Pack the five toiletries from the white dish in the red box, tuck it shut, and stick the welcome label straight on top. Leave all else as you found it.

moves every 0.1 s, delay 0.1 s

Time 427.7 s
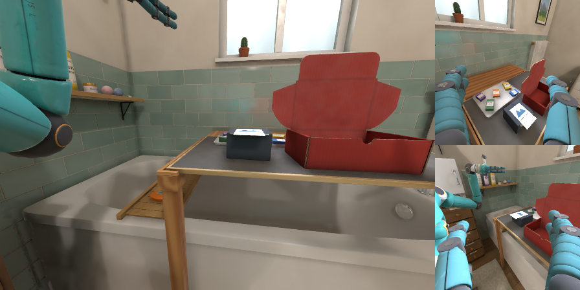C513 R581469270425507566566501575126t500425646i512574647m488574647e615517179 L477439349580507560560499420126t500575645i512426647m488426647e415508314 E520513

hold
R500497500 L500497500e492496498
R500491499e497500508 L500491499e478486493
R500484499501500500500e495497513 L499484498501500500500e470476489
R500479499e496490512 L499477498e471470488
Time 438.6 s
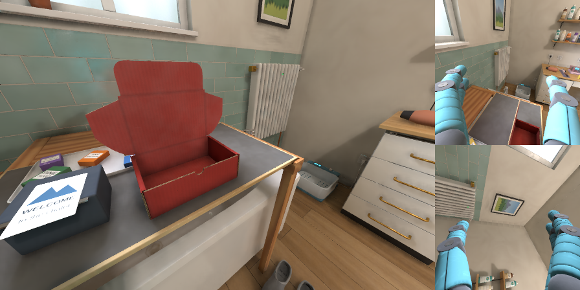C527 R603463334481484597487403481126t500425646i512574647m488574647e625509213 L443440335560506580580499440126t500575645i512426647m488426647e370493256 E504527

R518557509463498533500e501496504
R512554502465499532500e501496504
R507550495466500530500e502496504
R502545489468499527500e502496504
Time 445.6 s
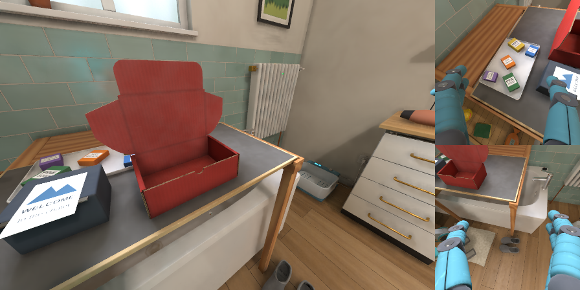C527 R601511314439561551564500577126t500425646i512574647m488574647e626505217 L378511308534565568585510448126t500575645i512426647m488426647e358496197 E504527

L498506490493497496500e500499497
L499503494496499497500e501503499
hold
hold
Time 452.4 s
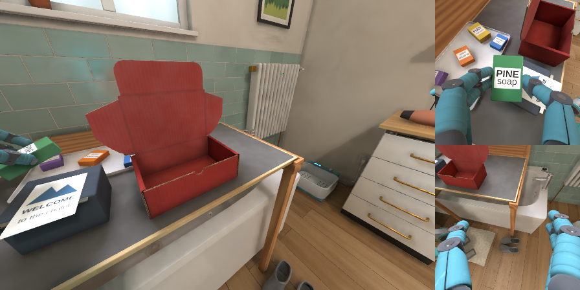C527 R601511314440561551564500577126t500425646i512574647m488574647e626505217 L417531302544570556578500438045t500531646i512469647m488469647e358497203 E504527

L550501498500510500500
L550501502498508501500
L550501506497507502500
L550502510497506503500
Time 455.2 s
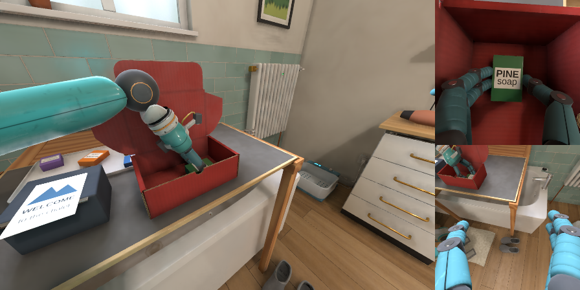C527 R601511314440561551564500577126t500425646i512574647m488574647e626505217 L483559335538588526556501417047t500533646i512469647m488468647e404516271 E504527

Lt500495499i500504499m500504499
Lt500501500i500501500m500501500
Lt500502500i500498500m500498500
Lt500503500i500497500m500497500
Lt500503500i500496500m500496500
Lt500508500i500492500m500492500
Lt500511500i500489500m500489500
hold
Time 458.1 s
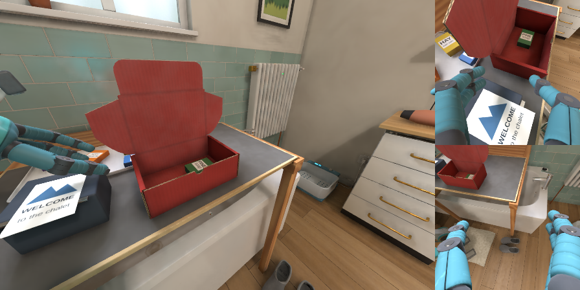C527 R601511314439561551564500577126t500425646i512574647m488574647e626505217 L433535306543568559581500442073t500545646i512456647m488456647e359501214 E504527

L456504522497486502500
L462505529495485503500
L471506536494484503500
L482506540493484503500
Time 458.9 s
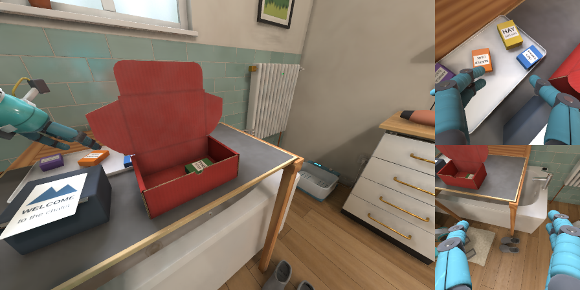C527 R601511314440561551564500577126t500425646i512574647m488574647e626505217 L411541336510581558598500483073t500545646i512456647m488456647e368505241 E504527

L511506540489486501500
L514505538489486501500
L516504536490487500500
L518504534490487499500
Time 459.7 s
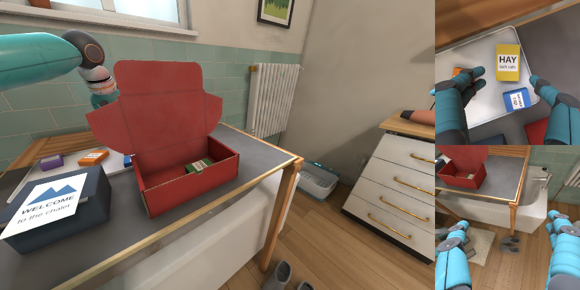C527 R601511314440561551564500577126t500425646i512574647m488574647e626505217 L422545363494595531598500520073t500545646i512456647m488456647e398503277 E504527

L499500500500500500500
hold
hold
L498508507t500498500i500502500m500501500
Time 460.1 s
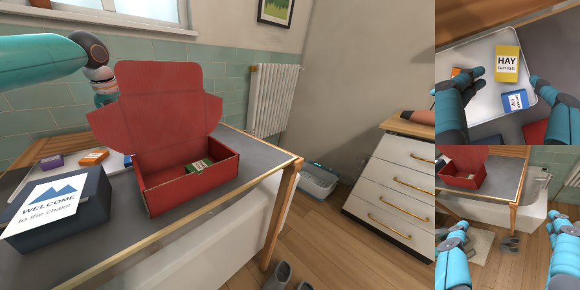C527 R601511314440561551564500577126t500425646i512574647m488574647e626505217 L422545364494595531598500520073t500545646i512456647m488456647e398503277 E504527

L495517513t500494500i500504500m500504500
L496524513t500498500i500501500m500501500
L497525509t500495500i500504500m500504500
L499521505t500502500i500499500m500500499
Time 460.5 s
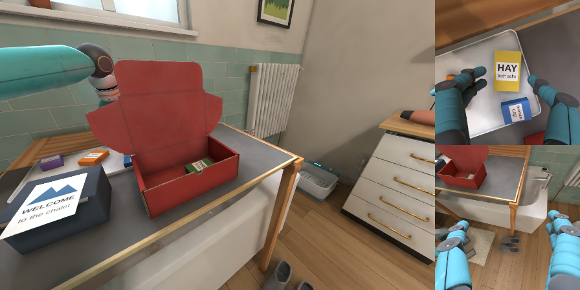C527 R601511314440561551564500577126t500425646i512574647m488574647e626505217 L421553368494595531598500520067t500542646i512458647m488458647e403504279 E504527

L499515502m500499500
L500508500i500499500m500499500
hold
hold
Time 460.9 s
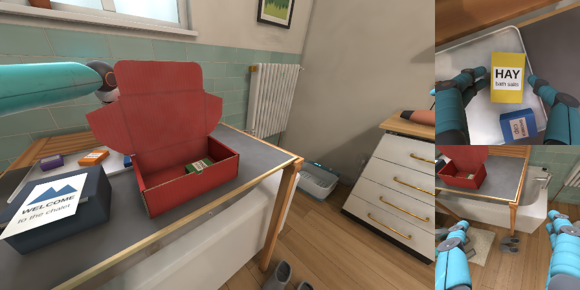C527 R601511314440561551564500577126t500425646i512574647m488574647e626505217 L420558369494595531598500520069t500543646i512458647m488458647e404505279 E504527

L499500500t500496500i500504500m500504500
Lt500495500i500505500m500505500
Li500505500m500505500
Lt500495500i500505500m500505500
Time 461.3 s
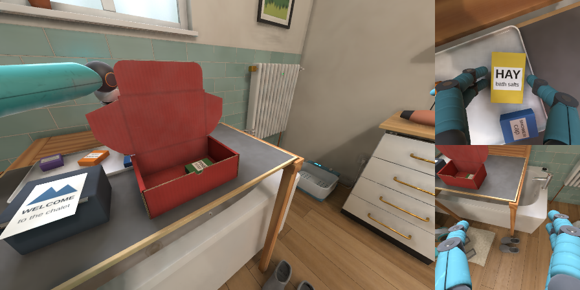C527 R601511314440561551564500577126t500425646i512574647m488574647e626505217 L420558369494595531598500520061t500540646i512462647m488461647e404505279 E504527

Lt500495500i500505500m500505500
Lt500495500i500505500m500505500
Lt500495500i500505500m500505500
Lt500499500i500501500m500505500
Lt500497499i500502499m500502499
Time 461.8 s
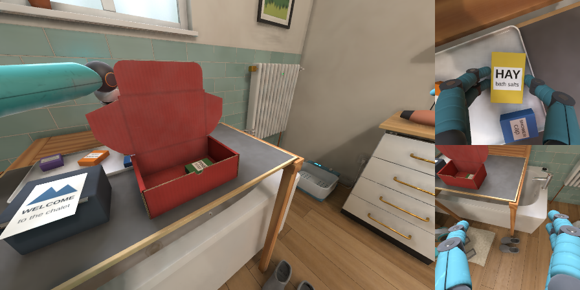C527 R601511314440561551564500577126t500425646i512574647m488574647e626505217 L420558369494595531598500520052t500536646i512466647m488467647e404505279 E504527

Lt500493498i500504499m500504499
Lt500489498i500507499m500506499
Lt500490498
L500498499i500507499m500507499
L499487497502501501500i500508499e489496497
L496474493504502501500
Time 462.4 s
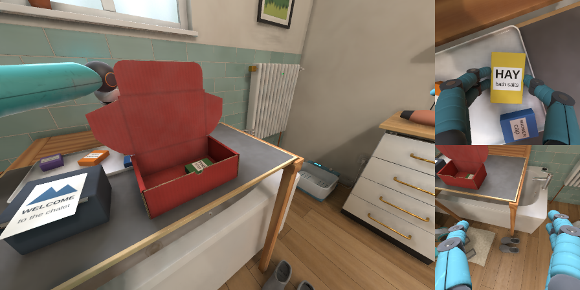C527 R601511314440561551564500577126t500425646i512574647m488574647e626505217 L420557369494595531598500520050t500534645i512466647m488466646e402504278 E504527

L491466483508506501500
L487464473512509501500
L485468465514510501500
L485474462514511501500
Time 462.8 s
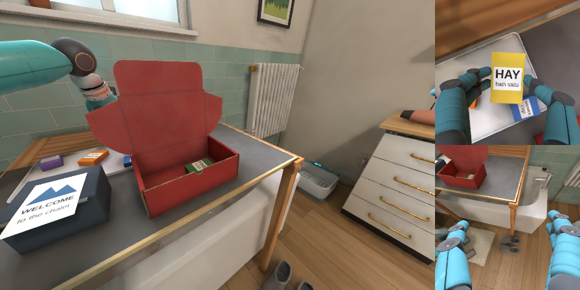C527 R601511314439561551564500577126t500425646i512574647m488574647e626505217 L416543360496589545600500510050t500534645i512467647m488467646e384505265 E504527

L485479459514513501500
L486481457513514500500e457490442
L487485452511514499500e460484438
L489488448510514498500e466481434
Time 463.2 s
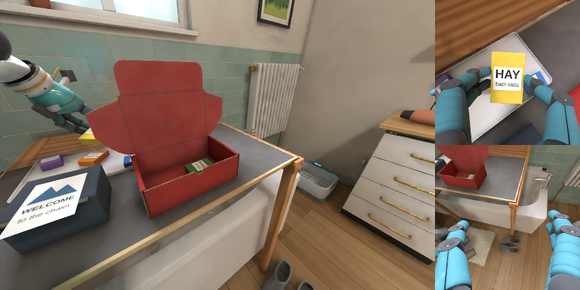C527 R601511314439561551564500577126t500425646i512574647m488574647e626505217 L409534342506578563600500491050t500534645i512467647m488467646e365501239 E504527

L494492448507515498500
L498493448505515499500
L505497449503516499500
L513499450500517500500
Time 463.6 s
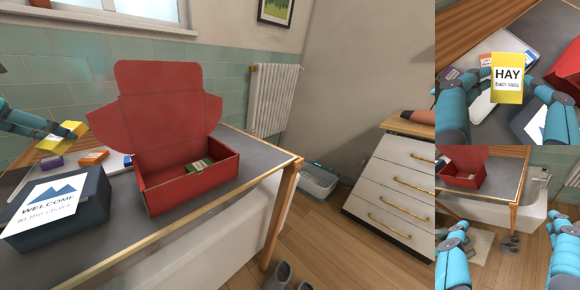C527 R601511314439561551564500577126t500425646i512574647m488574647e626505217 L408530319522571567595500469050t500534645i512467647m488467646e356492213 E504527

L525499458497517501500e495480478
L538499468495517502500e496483501
L546499483494516503500e497486526
L548499494494513504500
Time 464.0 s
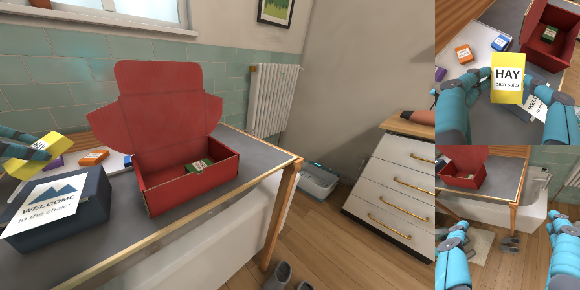C527 R601511314440561551564500577126t500425646i512574647m488574647e626505217 L421529302537574556584500445050t500534645i512467647m488467646e354485212 E504527

L545498503494511504500e507506552
L540499508494509504500e515527552
L538500511494509504500e524540552
L542502517494510506500e535541561
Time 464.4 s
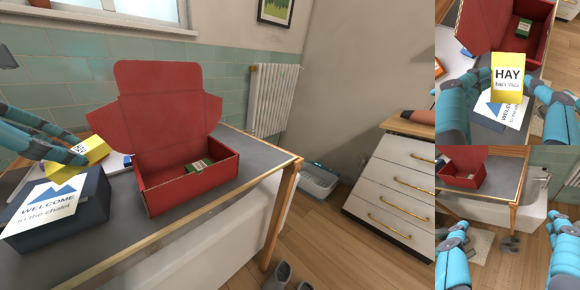C527 R601511314440562551564500577126t500425646i512574647m488574647e626505217 L440529303539581543574500433050t500534645i512467647m488467646e361495234 E504527

L546504525493510507500e543528569
L545508532492510509500e548514570
L541510536491511510500
L531512534492509510500
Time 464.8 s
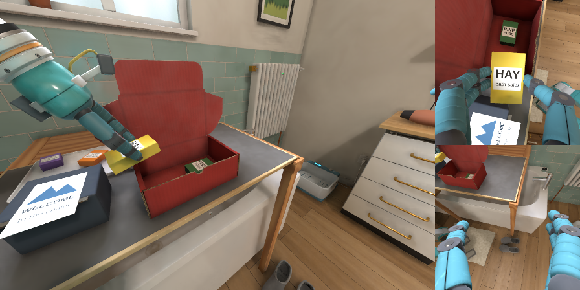C527 R601511314440562551564500577126t500425646i512574647m488574647e626505217 L459532314534590527563500422050t500534645i512467647m488467646e381503264 E504527

L521512530495507509500
L510508518497504505500
L503502506
hold
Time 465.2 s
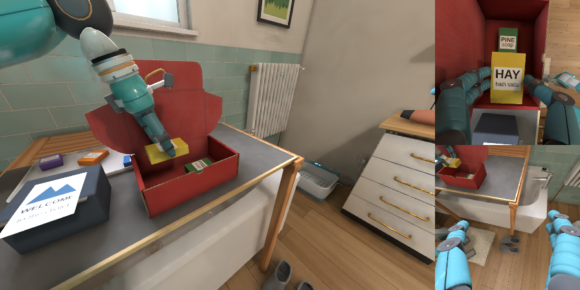C527 R601511314440561551564500577126t500425646i512574647m488574647e626505217 L467537324526595517555500417050t500534645i512467647m488467646e392502273 E504527

hold
L499514500
L499530499
L500540498
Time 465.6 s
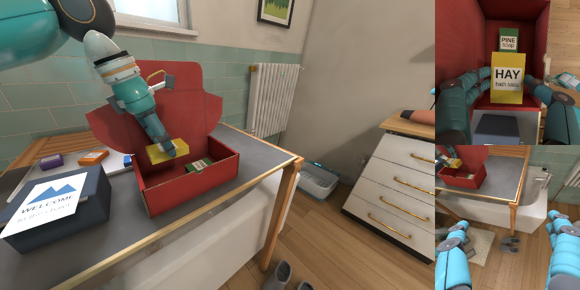C527 R601511314440561551564500577126t500425646i512574647m488574647e626505217 L466541324526595517556500417050t500534645i512467647m488467646e391505272 E504527

L500540499
L500534499
L500523500
L500512500
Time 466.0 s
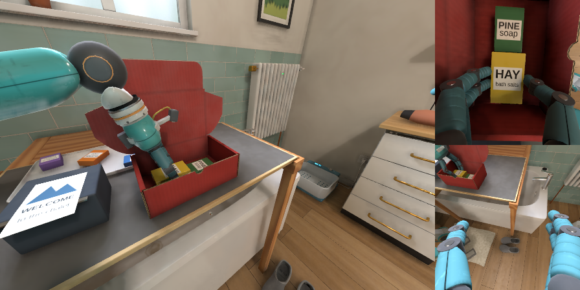C527 R601511314440561551564500577126t500425646i512574647m488574647e626505217 L467557324526595518555500417050t500534645i512467647m488467646e392511268 E504527

hold
L499501500
hold
Lt500494499i500505499m500505499
Lt500498500i500502500m500502500
Lt500501500i500499500m500499500
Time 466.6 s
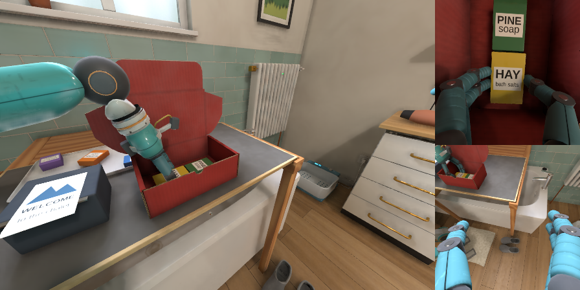C527 R601511314440561551564500577126t500425646i512574647m488574647e626505217 L466559324526595518555500417052t500536645i512466647m488466646e392512267 E504527

L500500500t500502500i500498500m500497500
Lt500503500i500496500m500496500
Lt500504500i500495500m500495500
Lt500507500i500493500m500494500
Lm500495500
hold
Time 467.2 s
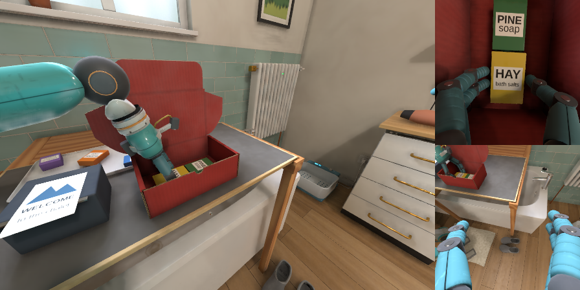C527 R601511314439561551564500577126t500425646i512574647m488574647e626505217 L466559324526595518556500417063t500541645i512461647m488461646e392512267 E504527

Lt500501500
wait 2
L500497500
L500485500
L499472499
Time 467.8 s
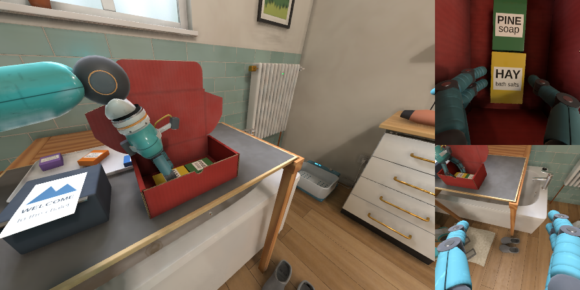C527 R601511314440561551564500577126t500425646i512574647m488574647e626505217 L467557324526595518555500417067t500543645i512458647m488459646e392511268 E504527

L497460495502499498500
L494456489504497495500
L488465482506494491500e471490479
L483478476508493488500
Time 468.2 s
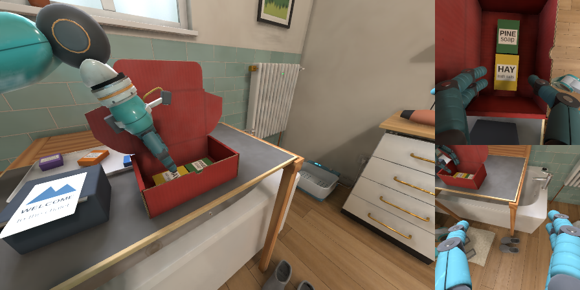C527 R601511314439561551564500577126t500425646i512574647m488574647e626505217 L465540321531592523558501419067t500543645i512458647m488459646e384505265 E504527

L478488474510492488500
L474496474510491488500
L468498477510489489500
L461500480509488491500
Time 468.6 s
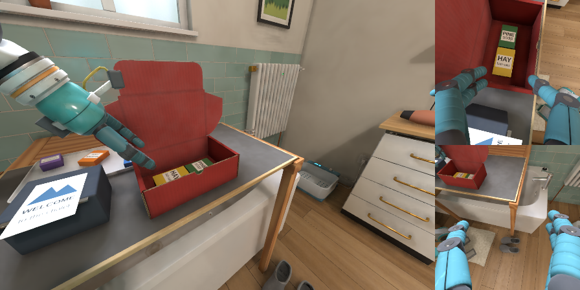C527 R601511314439561551564500577126t500425646i512574647m488574647e626505217 L454536310543581541569500427067t500543645i512458647m488459646e368505241 E504527

L454501486507487494500
L450501493505486496500
L449502503502485498500
L450504511499484500500
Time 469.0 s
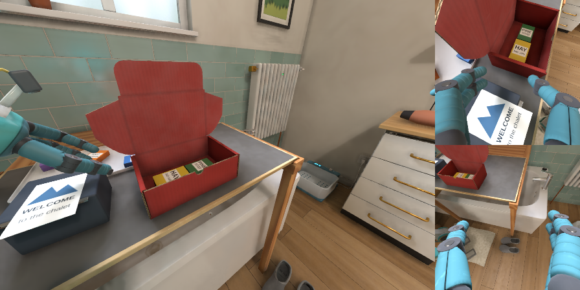C527 R601511314439561551564500577126t500425646i512574647m488574647e626505217 L434536306539572557582500443067t500543645i512458647m488459646e359499218 E504527

L453505521496484502500
L458507529493485504500
L465508535491485504500
L471508537490485504500
